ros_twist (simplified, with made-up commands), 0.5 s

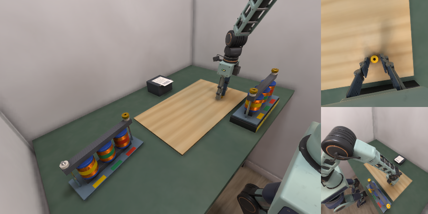R 457 -312 836, 10 1 -100, 5 -100 0, 40. Base. Camera 129 384 1276, 64 -52 -57, -68 -73 -9

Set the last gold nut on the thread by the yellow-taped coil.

twist: {linear: {x: 0.000, y: 0.000, z: -0.001}, angular: {x: 0.00, y: 0.00, z: 0.00}}
gripper: {position: 0.016}
cmd_vel: {linear: {x: 0.000, y: 0.000}, angular: {z: 0.000}}
